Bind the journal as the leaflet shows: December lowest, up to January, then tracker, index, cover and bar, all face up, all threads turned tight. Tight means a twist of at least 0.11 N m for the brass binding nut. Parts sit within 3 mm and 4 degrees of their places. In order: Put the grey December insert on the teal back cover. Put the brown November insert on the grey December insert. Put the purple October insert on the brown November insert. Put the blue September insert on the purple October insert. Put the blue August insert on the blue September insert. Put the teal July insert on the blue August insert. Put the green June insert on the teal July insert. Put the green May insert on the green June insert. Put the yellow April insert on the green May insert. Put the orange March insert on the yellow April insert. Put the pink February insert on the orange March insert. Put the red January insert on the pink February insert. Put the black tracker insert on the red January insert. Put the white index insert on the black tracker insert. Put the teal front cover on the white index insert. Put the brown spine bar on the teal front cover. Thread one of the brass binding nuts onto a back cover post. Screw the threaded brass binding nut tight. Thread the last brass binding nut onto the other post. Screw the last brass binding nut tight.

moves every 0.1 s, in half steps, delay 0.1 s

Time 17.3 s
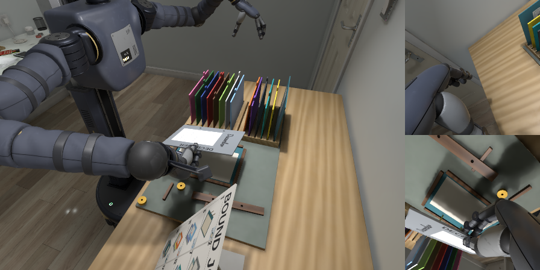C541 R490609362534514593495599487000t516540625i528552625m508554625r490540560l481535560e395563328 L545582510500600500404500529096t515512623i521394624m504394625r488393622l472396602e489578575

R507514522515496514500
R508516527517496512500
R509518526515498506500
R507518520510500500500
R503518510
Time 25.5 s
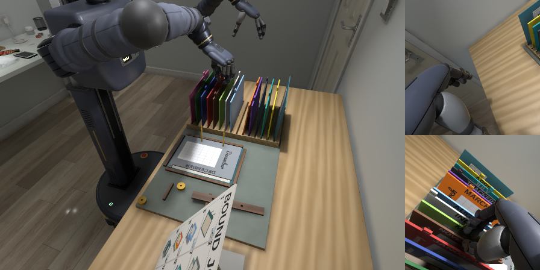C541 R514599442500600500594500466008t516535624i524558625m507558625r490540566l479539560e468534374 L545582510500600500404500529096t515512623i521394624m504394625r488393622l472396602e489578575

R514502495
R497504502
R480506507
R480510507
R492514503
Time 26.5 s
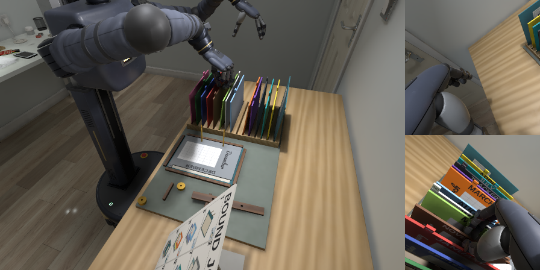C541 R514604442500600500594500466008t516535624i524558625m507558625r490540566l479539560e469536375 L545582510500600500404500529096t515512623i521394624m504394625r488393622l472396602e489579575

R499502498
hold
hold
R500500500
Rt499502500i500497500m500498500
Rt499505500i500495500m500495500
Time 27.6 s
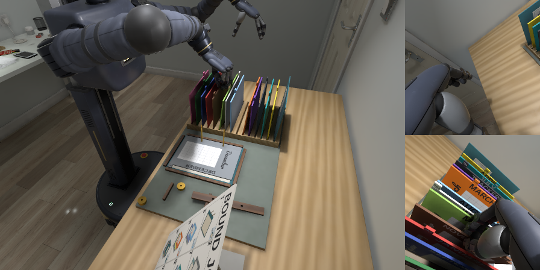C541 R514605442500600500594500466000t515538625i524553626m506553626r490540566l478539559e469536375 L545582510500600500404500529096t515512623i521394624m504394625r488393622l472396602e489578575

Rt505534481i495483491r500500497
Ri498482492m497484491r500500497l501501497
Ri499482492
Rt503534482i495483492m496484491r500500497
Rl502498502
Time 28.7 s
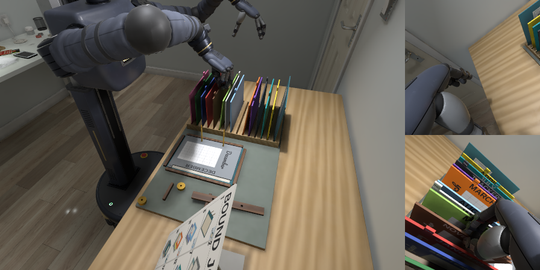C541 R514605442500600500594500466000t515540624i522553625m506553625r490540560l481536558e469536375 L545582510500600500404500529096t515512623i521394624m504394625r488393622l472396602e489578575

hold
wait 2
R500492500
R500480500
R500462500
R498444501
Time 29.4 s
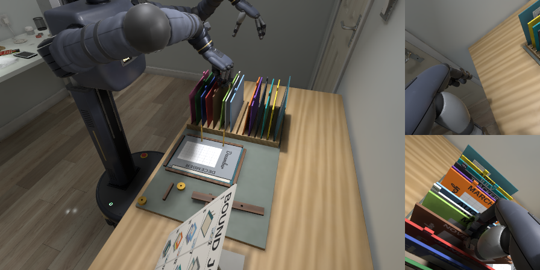C541 R514602442500600500594500466000t515540624i521553625m506553625r490540560l481535559e469535375 L545582510500600500404500529096t515512623i521394624m504394625r488393622l472396602e489578575

R497422500
R499404498e476452498
R500394500e473448501
R500390500e472450503
R500390500e474454505
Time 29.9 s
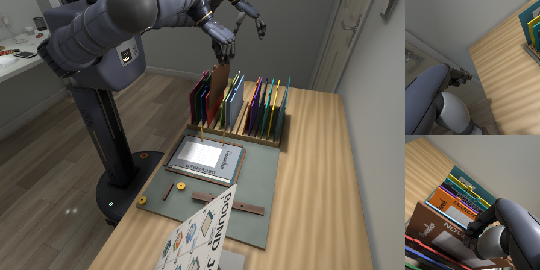C541 R514579442500600500594500466000t515540624i521553626m506552625r490540560l481535559e463525374 L545582510500600500404500529096t515512623i521394624m504394625r488393622l472396602e489579575

R498396497501502502500e476460505
R495414486504506505500e478470501
R495436474503512508500
R492468456505518514500
R486494442509524518500
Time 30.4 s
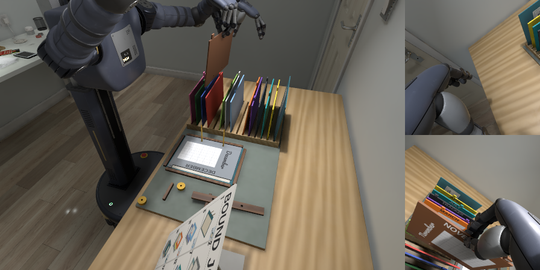C541 R512556438496600502592504460000t515540624i521553626m506552625r490540560l481535559e457516374 L545582510500600500404500529096t515512623i521394624m504394625r488393622l472396602e490579575

R485508434510526520500
R484512432513528520500
R484516432513530520500
R484518432515530519500e476518455
R484518432513528518500
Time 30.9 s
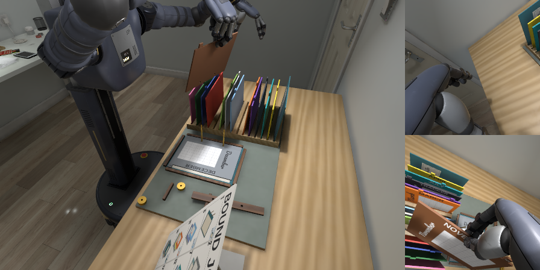C541 R507559421480597517576526440000t515540624i521553626m506552625r490540560l481535559e453520364 L545582510500600500404500529096t515512623i521394624m504394625r488393622l472396602e490579575

R484518432515526516500
R484520432516528518500
R481520432518528517500
R481518432518528514500
R481516432518528514500
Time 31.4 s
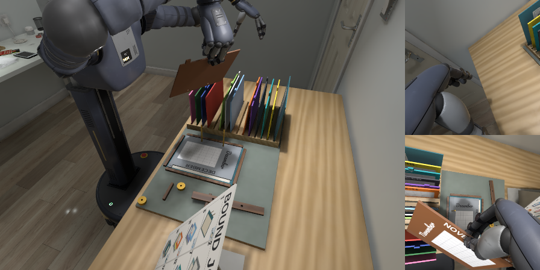C541 R502564404473589538553546429000t515540624i521553626m506552625r490540560l481535559e445527351 L545582510500600500404500529096t515512623i521394624m504394625r488393622l472396602e489579575

R481518432520528513500e456526458
R481518432520528510500
R481524432520528510500
R479532433520528510500
R478544431522528509500
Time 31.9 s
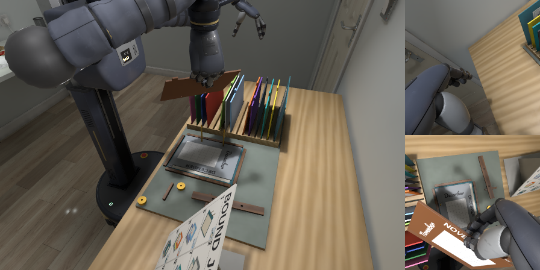C541 R497569386477577560528564429000t515540624i521553626m506552625r490540560l481535559e433536340 L545582510500600500404500529096t515512623i521394624m504394625r488393622l472396602e489578575

R478552431523528507500
R479552433524528505500
R480546435522528503500
R481542439522528503500
R482542446522528503500
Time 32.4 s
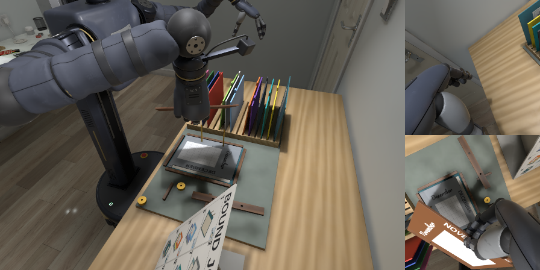C541 R492581369492561579507580440000t515540624i521553626m506552625r490540560l481535559e418548331 L545582510500600500404500529096t515512623i521394624m504394625r488393622l472396602e489578575

R485542464523528500500
R490542480522528499500
R494542492523528497500
R495544496525528496500
R494546499524528495500
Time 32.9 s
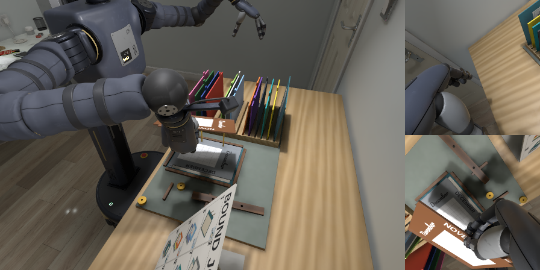C541 R490592362515542590494591459000t515540624i521553626m506552625r490540560l481535559e405556328 L545582510500600500404500529096t515512623i521394624m504394625r488393622l472396602e489578575

R494550499524526495500
R496556501525518493500
R497558500527512492500
R499546498522506493500
R500532497514502495500
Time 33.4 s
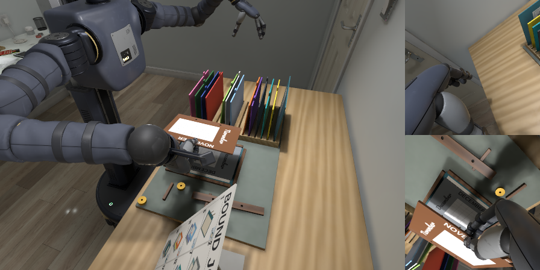C541 R490606362533519592494598482000t515540624i521553626m506552625r490540560l481535559e395562328 L545582510500600500404500529096t515512623i521394624m504394625r488393622l472396602e489578575

R500516500508500497500
hold
hold
hold
R502506509498502497500
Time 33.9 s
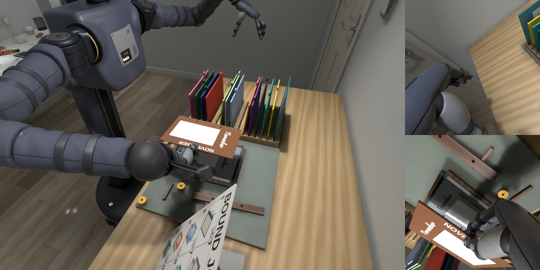C541 R490609362534514593496599487000t515540624i521553626m506552625r490540560l481535559e395563328 L545582510500600500404500529096t515512623i521394624m504394625r488393622l472396602e489578575

R504512515496504495500
R505516524497504492500
R508516527497502492500
R505516524e504496499
R506514518
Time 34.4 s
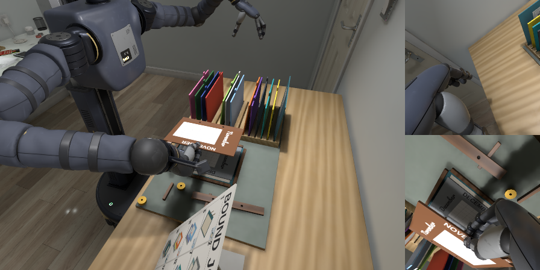C541 R492612367537515592500599484000t515540624i521553626m506552625r490540560l481535559e394564328 L545582510500600500404500529096t515512623i521394624m504394625r488393622l472396602e489578575

R504514512
R501518504500502500500
R500516500
R500516500
R500514500
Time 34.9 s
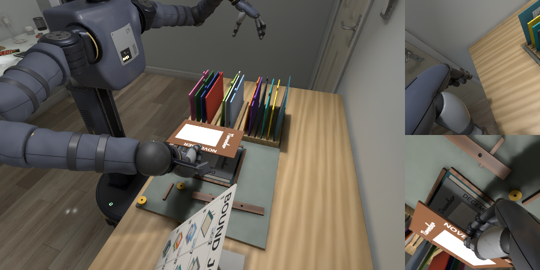C541 R492617369537515592500599484000t515540624i521553626m506552625r490540560l481535559e396564328 L545582510500600500404500529096t515512623i521394624m504394625r488393622l472396602e489578576

R500510500
hold
hold
hold
R501500504497498502500t502518493i499490496m499492496l500500501
R502502506495498504500t500501500i500499500m500499500l500501500
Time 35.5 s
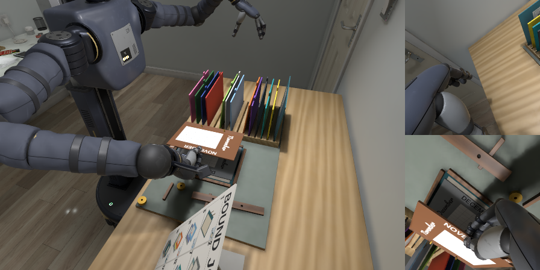C541 R492619369537515592500599484000t515540624i521553626m506552625r490540560l481535559e396564328 L545582510500600500404500529096t515512623i521394624m504394625r488393622l472396602e489578576

R503506508492498506500t500499500i500502500m500501500l501500500
R502514509487498510500t500498500i499503500m501503500l501500500
R503522508484500512500t500498499i499503499m500503499
R504528505483500511500i500502500
R501532502483498511500
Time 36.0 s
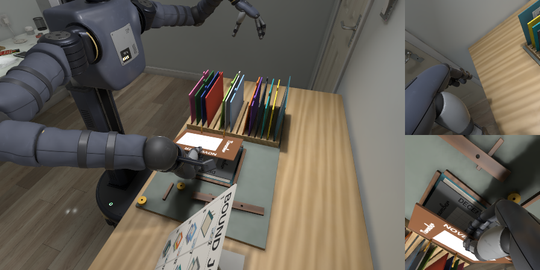C541 R493622370535526590494597475004t515537624i521556626m506556625r490540560l481535559e399564328 L545582510500600500404500529096t515512623i521394624m504394625r488393622l472396602e489578576

R500532500481498512500e524494499
R498528497478500511500e523490500
R499520496476500511500
R496516491477500510500
R495512486482500506500m500499500
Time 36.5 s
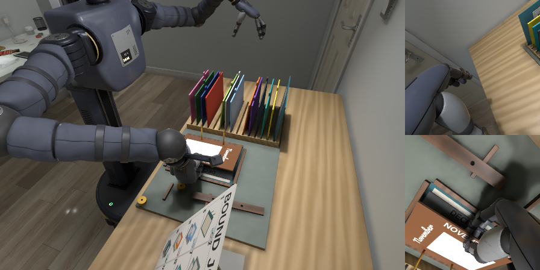C541 R493630370530546584484589457006t515536623i521557626m506557625r490540560l481535559e405563328 L545582510500600500404500529096t515512623i521394624m504394625r488393622l472396602e490579575

R493506480
R491498479
R493478480
R495462486t500500501i501501500m500501501r500500502l500501500
R496460491r500501503l499502499
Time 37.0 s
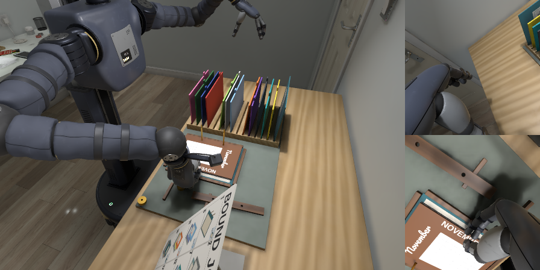C541 R491632365529553580482585450006t515536623i521557626m506556625r490540560l481535559e404562328 L545582510500600500404500529096t515512623i521394624m504394625r488393622l472396602e490579575

R499466496i502501500r500500504
R499480498r500501503l499502499
Rr500500502l500501500
Rr500500502l500501500
Rl500501501
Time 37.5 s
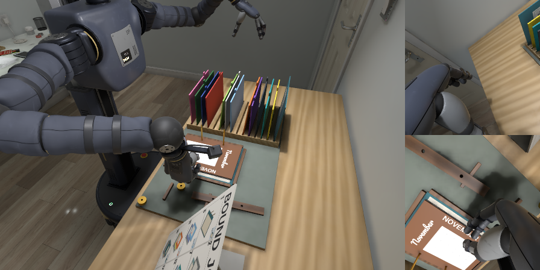C541 R490624364529553580482585450007t515536624i523558626m506557626r490540564l479538558e402561328 L545582510500600500404500529096t515512623i521394624m504394625r488393622l472396602e490579575

R501500502498500501500r500500502
R502494506496496501500
R504484512493490500500
R508472524487482500500
R513462533483476501500
R512456539480474500500
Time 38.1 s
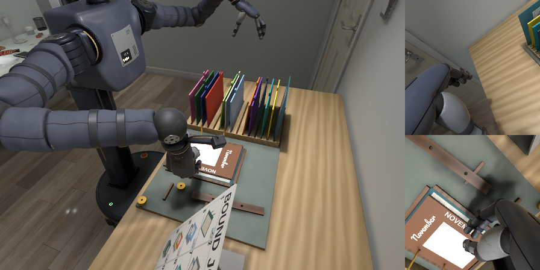C541 R491621365525556579484583446007t515536624i523558626m506557626r490540566l479539559e405560328 L545582510500600500404500529096t515512623i521394624m504394625r488393622l472396602e490579575

R513454540478472501500e546472508
R514452542478470501500e551464511
R513452543478470501500
R513452543478472501500
R513454543478472501500
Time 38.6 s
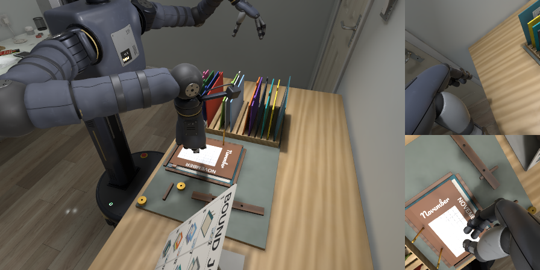C541 R494609377503572569502569428007t515536624i523558626m506557626r490540566l479539559e417552331 L545582510500600500404500529096t515512623i521394624m504394625r488393622l472396602e489579575

R515456544478470501500
R520458543480470500500
R529464541482470496500
R536470541481470492500
R540474540483470491500
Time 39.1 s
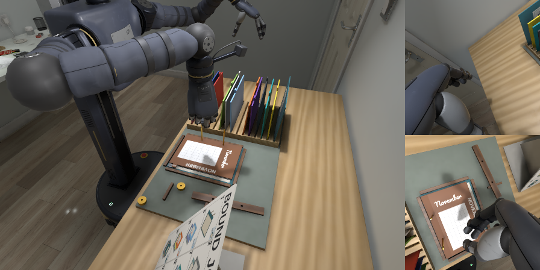C541 R498598386487583554521555419007t515536624i523558626m506557626r490540566l479539559e432543337 L545582510500600500404500529096t515512623i521394624m504394625r488393622l472396602e490579575

R542476539483472491500
R542478539482472489500e545474536
R543478540482470489500e542470539
R541478541484470489500
R540478540484470489500
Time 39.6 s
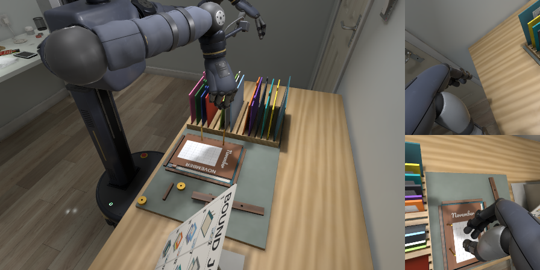C541 R510592397483593532550536421007t515536624i523558626m506557626r490540566l479539559e445536347 L545582510500600500404500529096t515512623i521394624m504394625r488393622l472396602e489578575

R543478540483470488500
R544482542483470488500
R549494548486470488500
R557506555489470488500
R562516558490470487500e542502549
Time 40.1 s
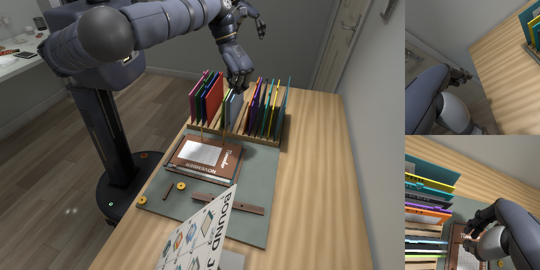C541 R522587408486598513574519435007t515536624i523558626m506557626r490540566l479539559e456533358 L545582510500600500404500529096t515512623i521394624m504394625r488393622l472396602e489578575

R566520560491468484500e539506548
R564522562492468486500e539514548
R563522560494470485500e535516546
R553524553495476486500
R540526543496482491500
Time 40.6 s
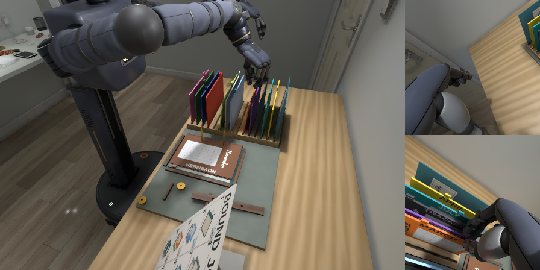C541 R540592424496600502591504458007t515536624i523558626m506557626r490540566l479539559e467535371 L545582510500600500404500529096t515512623i521394624m504394625r488393622l472396602e489578575

R523522527499490496500
R509514516500496497500
R502508506
hold
hold
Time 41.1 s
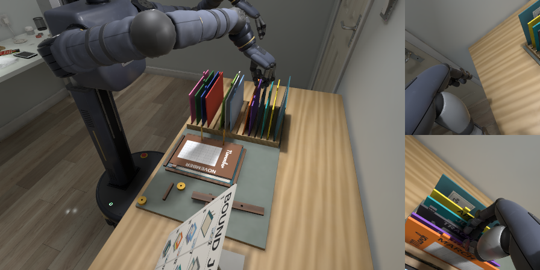C541 R546597431500600499594500466007t515536624i523558626m506557626r490540566l479539559e471539377 L545582510500600500404500529096t515512623i521394624m504394625r488393622l472396602e489579575

hold
R497496500497500492500
R494496499495500484500
R493496500492502476500
R493498500490502470500
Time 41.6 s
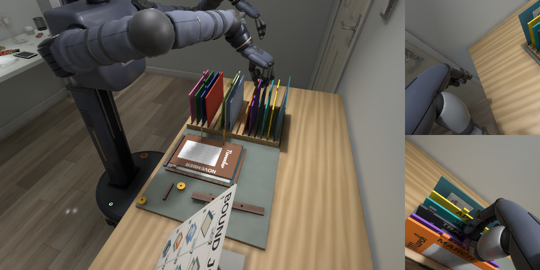C541 R546597431508600497594491466007t515536624i523558626m506557626r490540566l479539559e470538376 L545582510500600500404500529096t515512623i521394624m504394625r488393622l472396602e489579575

R494508502492500476500
R496518501496500488500
R496522501499500496500e502502503
R494518502e501502502
R490510503e500500500
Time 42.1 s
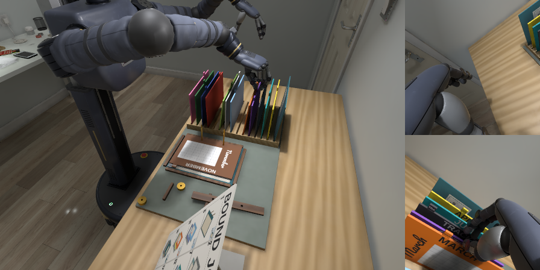C541 R545600431523597492591476467007t515536624i523558626m506557626r490540566l479539559e470538376 L545582510500600500404500529096t515512623i521394624m504394625r488393622l472396602e489579575

R482506506t500499500e499498498
R479504506t500497501e499498498
R482500506t500496501
R488494504501500504500t500495501
R498488501502500509500t500495501
